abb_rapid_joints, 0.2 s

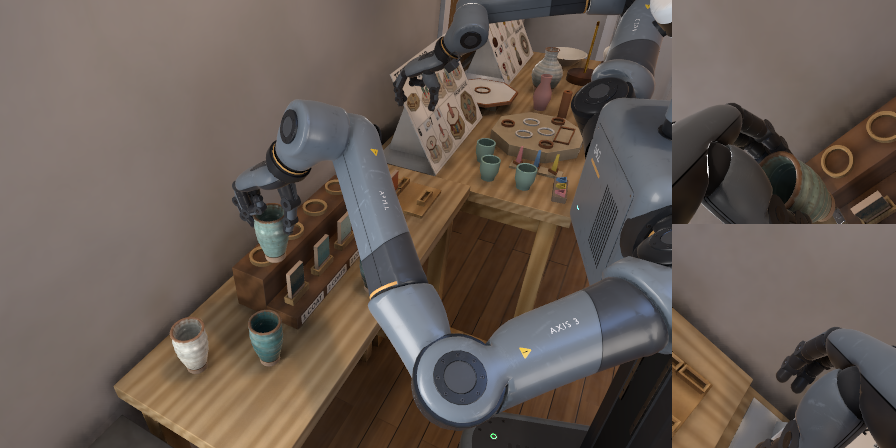R joints 60 135 -66 118 -87 48 -153, 435 -477 217, -1 -16 -99, 95 -31 4, 59, tips 17 9 124, 27 85 125, 6 85 125, -13 41 67. L joints 61 42 -37 104 53 -89 38, 633 72 233, 0 0 -100, -94 34 0, 46, tips 17 -14 124, 26 -77 124, 6 -77 125, -13 -42 57. Torso joints 596. Camera 386 708 723, 17 -78 -60, -98 -20 -2
T_ROB_R: MoveAbsJ [60.0,135.0,-65.6,118.0,-86.9,47.7,-153.5], vmax, fine, tool0;
T_ROB_R: g_MoveTo 59.4;
T_ROB_R: Set_thumb [17.0,8.9,123.6];
T_ROB_R: Set_index [27.0,84.6,124.7];
T_ROB_R: Set_middle [5.6,85.0,124.7];
T_ROB_R: Set_ring [-13.1,40.5,66.5];
T_ROB_L: MoveAbsJ [61.0,41.7,-36.7,104.4,53.1,-88.7,38.3], vmax, fine, tool0;
T_ROB_L: g_MoveTo 46.4;
T_ROB_L: Set_thumb [16.7,-13.8,123.6];
T_ROB_L: Set_index [26.3,-76.8,124.4];
T_ROB_L: Set_middle [5.6,-76.6,124.9];
T_ROB_L: Set_ring [-13.5,-42.0,56.7];
Set_torso [596.4];

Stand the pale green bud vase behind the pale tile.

T_ROB_R: MoveAbsJ [60.1,135.1,-65.6,118.0,-86.8,47.6,-153.5], vmax, fine, tool0;
T_ROB_R: g_MoveTo 59.5;
T_ROB_R: Set_thumb [17.0,8.7,123.6];
T_ROB_R: Set_index [27.2,85.1,124.7];
T_ROB_R: Set_middle [5.6,85.3,124.6];
T_ROB_R: Set_ring [-13.4,40.7,66.0];
T_ROB_L: MoveAbsJ [65.1,35.5,-40.0,101.0,51.8,-88.3,39.6], vmax, fine, tool0;
T_ROB_L: g_MoveTo 32.0;
T_ROB_L: Set_thumb [17.7,-31.4,121.3];
T_ROB_L: Set_index [25.4,-69.7,123.5];
T_ROB_L: Set_middle [5.6,-66.3,122.5];
T_ROB_L: Set_ring [-13.2,-41.3,57.2];
